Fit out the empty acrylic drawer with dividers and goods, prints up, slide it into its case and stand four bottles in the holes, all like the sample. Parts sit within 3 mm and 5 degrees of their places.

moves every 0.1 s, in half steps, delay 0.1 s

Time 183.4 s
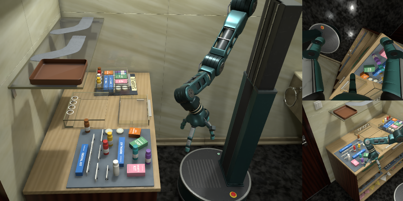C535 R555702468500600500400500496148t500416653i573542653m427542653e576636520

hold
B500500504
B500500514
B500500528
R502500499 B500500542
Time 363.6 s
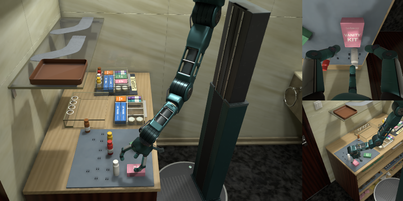C535 R485733458456590498460478411073t500455652i539522652m461522652e538657496

hold
R501518502
R502534503499498498500e492488490
R501542502
R498540501
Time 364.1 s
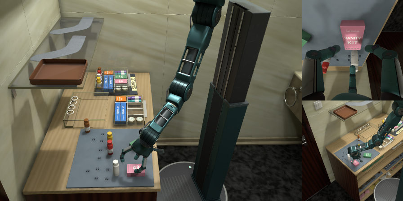C535 R486737459456590498460478411073t500455652i539522652m461522652e538656495

R500530500
R500520500
R500510500
hold
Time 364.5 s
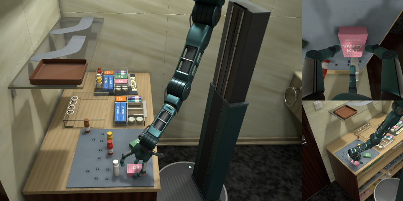C535 R486743459457590497460478411073t500455652i539522652m461522652e535652491

R500500500
Rt500503500i498499500m502499500
Rt500505500i496498500m504498500
Rt500505500
Rt500505500i496498500m504498500
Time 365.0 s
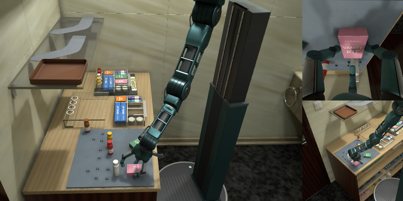C535 R486744459457590497460478411069t500458652i537521652m463522652e534652490

Rt500505500i496498500m504498500
Rt500501500i499500500m504498500
Rt500502499i497498499
Rt500505499i492496498m505497499
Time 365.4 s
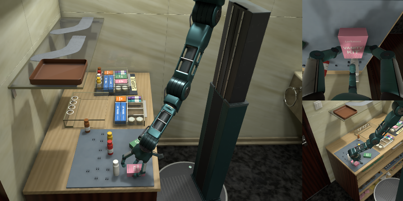C535 R486744459457590497460478411061t500462653i535520653m467519652e534652490

hold
Rt500507499i492495499m505497499
Rm503498499
hold
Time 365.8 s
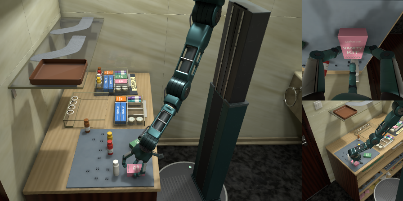C535 R486744459457590497460478411056t500462652i533519652m472516651e534652490

hold
R500488500498500501500
R501474502
R500462509496500505500
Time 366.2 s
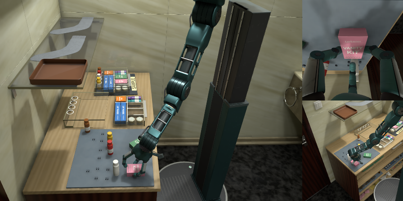C535 R485743459457590497460478411054t500463652i534519653m474515651e535653491

R501452518493500508500
R503446542491502509500
R505448566490508508500
R503460592479528503500
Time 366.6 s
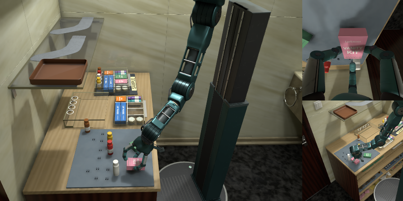C535 R486733463453588493461472412054t500463652i534519653m474515651e542660503

R502472606464550497500
R502482611458564491500
R503490604459568488500
R503496597461570487500
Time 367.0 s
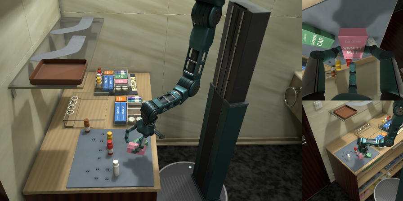C535 R486727483452587489437457436054t500463652i534519653m474515651e552666522

R503500592463572486500
R503500588467572486500
R501500584469572485500
R500500582472574483500
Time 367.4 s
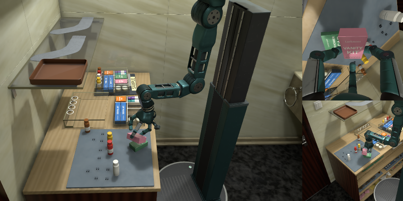C535 R487726503455589489412454489054t500463652i534519653m474515651e559666530

R500500582476576481500
R502500581480576484500
R502500579482576487500
R503500576486578483500
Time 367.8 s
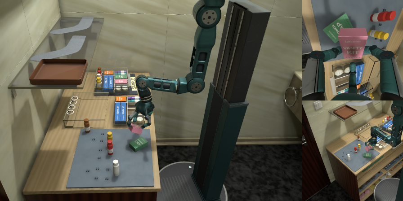C535 R487726520462592495416468545054t500463652i534519653m474515651e560666530

R501500577490578478500
R498500574493576474500
R498500574496576472500
R499500576499574469500
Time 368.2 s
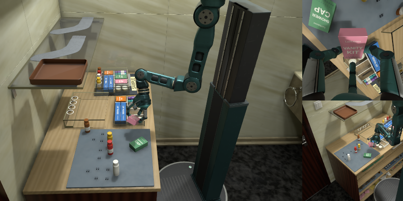C535 R488726536476597505451484585054t500463652i534519653m474515651e556666532

R500500578500574468500
R499502581504574466500
R499506585507572464500
R498510588507566459500
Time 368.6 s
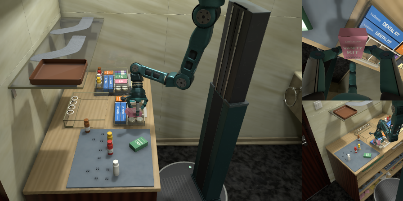C535 R488727553504599510499490599054t500463652i534519653m474515651e545665537

R496514584507558459500
R495516565506542465500
R499520539502526474500
R501518518497514483500
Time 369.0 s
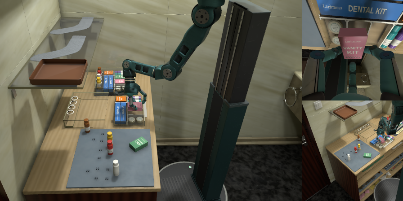C535 R488729569535593506535480591054t500463652i534519653m474515651e529658549

R501514506499506489500
hold
hold
R500500500
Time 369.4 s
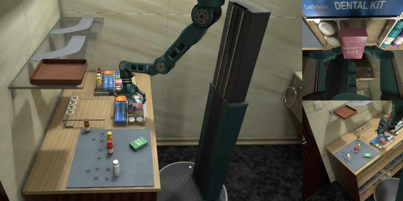C535 R488732572545589503539477589054t500463652i534519653m474515651e523654554

hold
R500502500
R500514500498500501500
R500528500498498501500
R500534500
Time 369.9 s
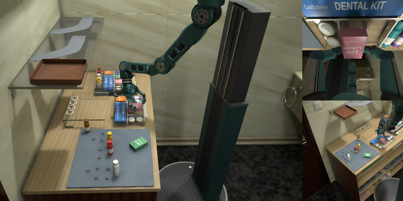C535 R488733572544590503539478589054t500463652i534519653m474515651e522653554

R499532498
R497522499
R500514500t500504499i494497498
R500506500t500501500i498499500
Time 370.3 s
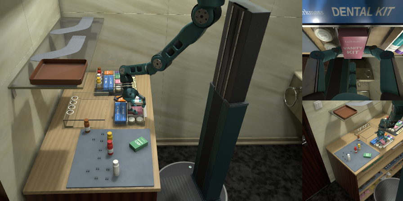C535 R488740572544590503539478590054t500463652i534519653m474515651e518650556

Rt500499500i501500500
R500500500t500499500i501501500m499501500
Rt500498500i501501500m498501500
Rt500498500i502501500m497502500
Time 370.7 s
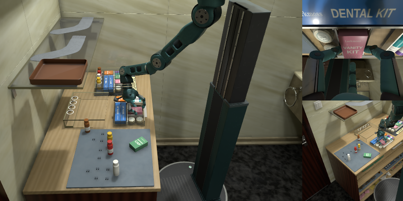C535 R488740572544590503539478590056t500461653i535520653m474515651e518650557

Rt500495500i504503500m493504501
Rt500494500i505503500m492505501
Rt500496500m493504501
Rt500499500i505503500
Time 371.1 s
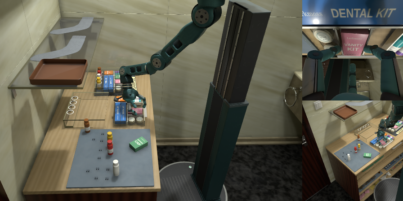C535 R488740572544590503539478590065t500457653i536521652m467519651e518650557

Rt500501500i505503500
Ri506503500m499501501
hold
hold
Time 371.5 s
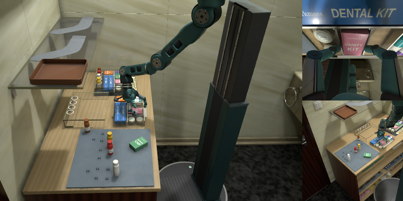C535 R488740572544590503539478590070t500456653i538522652m464521652e518650557

hold
R500492500
R501480497t500499500m498501500
R501466481i498499500
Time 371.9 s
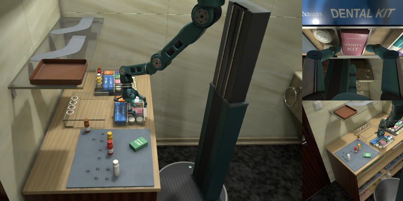C535 R488740572544590503539478590073t500456653i541524652m463521653e518650556

R504460459
R510466423497494504500t500499500
R515476396494488510500
R517486378489476517500i499499500
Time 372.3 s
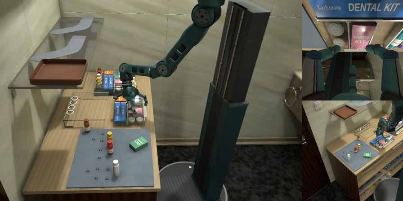C535 R489733564542591503538479590074t500456653i540523652m461522653e527657548

R518492376486468524500
R518498376484460529500
R518500376485456531500
R516504377487456530500
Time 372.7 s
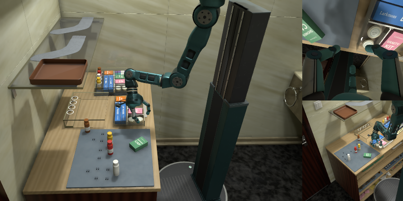C535 R492731538526596503519492598074t500455653i539523652m461522653e543664536

R515508379489458529500
R513514396493466524500
R510518419496476518500
R506520449497486511500
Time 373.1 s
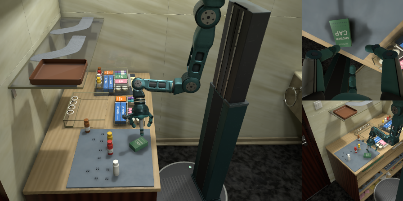C535 R495732514506600501491499600074t500455653i539523652m461522653e556666530

R503518473497492506500
R501512490
hold
hold
